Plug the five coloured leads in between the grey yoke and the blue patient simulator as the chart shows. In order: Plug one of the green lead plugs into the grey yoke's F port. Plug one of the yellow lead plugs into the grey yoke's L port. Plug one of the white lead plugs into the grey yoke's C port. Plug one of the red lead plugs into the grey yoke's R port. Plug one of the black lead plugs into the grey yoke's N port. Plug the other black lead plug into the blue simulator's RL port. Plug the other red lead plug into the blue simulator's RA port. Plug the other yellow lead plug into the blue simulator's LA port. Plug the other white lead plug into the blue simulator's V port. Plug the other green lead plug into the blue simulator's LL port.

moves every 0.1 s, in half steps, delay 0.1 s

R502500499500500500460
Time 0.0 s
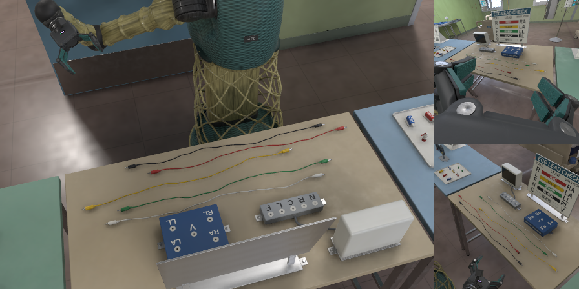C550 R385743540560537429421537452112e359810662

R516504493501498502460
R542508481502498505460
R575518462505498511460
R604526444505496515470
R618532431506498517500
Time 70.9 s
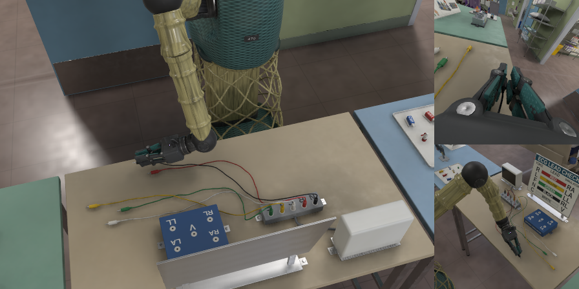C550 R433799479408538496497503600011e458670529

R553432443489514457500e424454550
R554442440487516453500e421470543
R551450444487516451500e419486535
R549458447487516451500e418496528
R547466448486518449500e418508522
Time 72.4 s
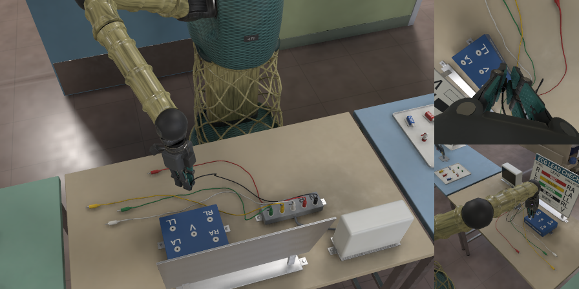C550 R475779435515598488554502584011e407682539

R564552447492508477500e513554457
R549560462
R528552481
R510540493
R503524501
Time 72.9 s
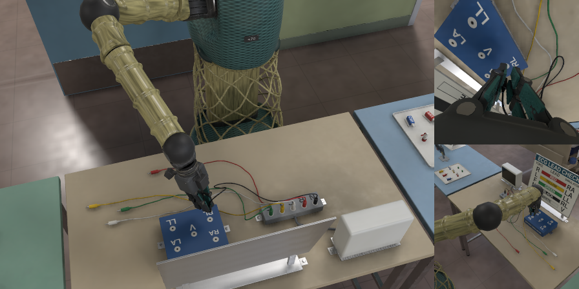C550 R485792426524596484557499582011e412692530

R501510502
hold
hold
hold
hold
R500506500
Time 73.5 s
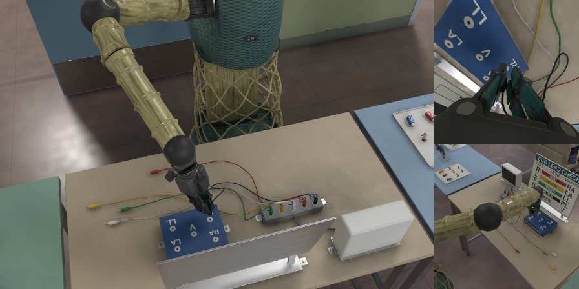C550 R485793426524596484557500582011e412692530

R500512500
R498516501501500497500
R498516501
R500516500
R503514501
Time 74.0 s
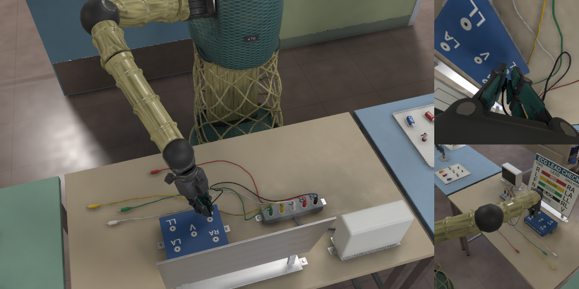C550 R484797426525596484557498582011e412694529

R503514501
R501512502
R500512500
R501512502
hold
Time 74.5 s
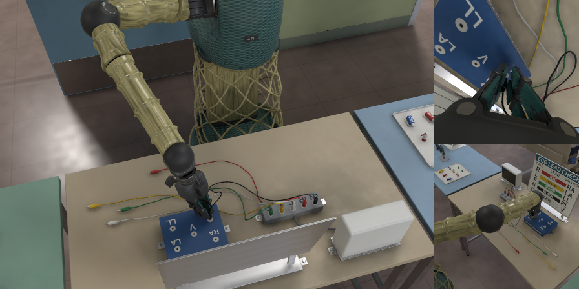C550 R485800426525595484557499582011e412696528

R501508502
hold
hold
R503506501
R502512499
R502516499
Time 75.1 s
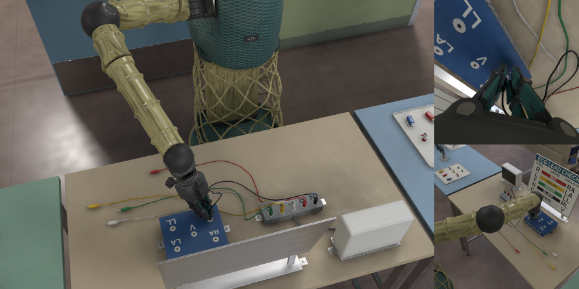C550 R485801426525595484557499582011e412696528

R501518502
R501520502
hold
R500518500
hold
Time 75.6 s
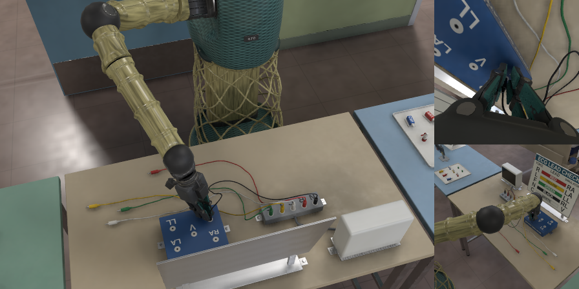C550 R485803426526595483557499582011e412697528

hold
hold
hold
R500514500
R500516500e505510491
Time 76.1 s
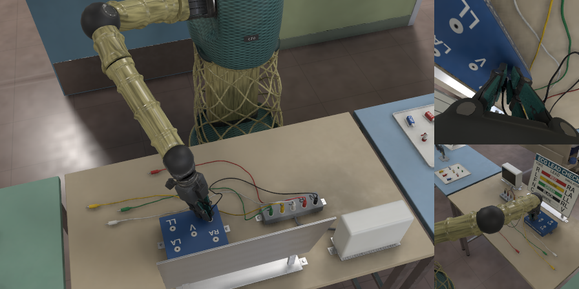C550 R485803426526595483557499582011e412697528

R500518500e504508494
R500516500e506506493
R500508500e506502495
R500498500e504496500
Re507498497
